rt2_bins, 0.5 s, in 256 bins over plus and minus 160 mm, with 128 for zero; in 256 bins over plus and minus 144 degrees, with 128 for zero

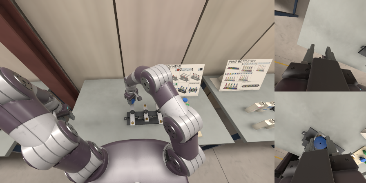R 443 17 136, 0 0 -100, 74 -68 0, 40. L 297 415 189, -1 0 -100, 30 -96 0, 40. Base. Camera 18 -1 784, 63 -3 -78, -5 -100 0

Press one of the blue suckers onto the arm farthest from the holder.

0 128 129 128 128 128 128 118 128 128 128 128 128 128 146 128 128 128
